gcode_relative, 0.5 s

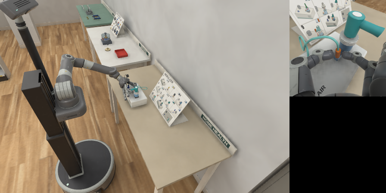R 610 127 112, 52 -72 -45, -79 -61 6, 18, tips 0 -22 158, 30 118 163, 0 19 160, -30 118 163. Base. Camera 200 -1045 1169, 30 68 -67, 92 -38 3

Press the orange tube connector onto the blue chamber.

G91 G1 X-4.1 Y4.9 Z3.7 A0.0 B0.0 C0.0 S24.2
M100 (thumb) 0.0 -0.9 -0.2
M100 (index) 0.0 3.0 -3.1
M100 (middle) 0.0 -1.9 0.4
M100 (ring) 0.0 1.9 -1.6
